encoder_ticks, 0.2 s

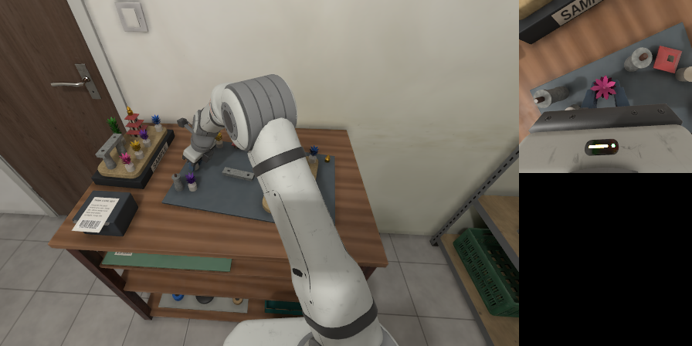R joints -26 44 85 23 32 -49, 666 346 39, 22 34 -91, 84 -54 0, 27. Torso joints 437. Camera 5 147 651, 71 -3 -71, -5 -100 0
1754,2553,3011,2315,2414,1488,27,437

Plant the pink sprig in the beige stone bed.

1781,2492,3104,2350,2394,1426,1,437
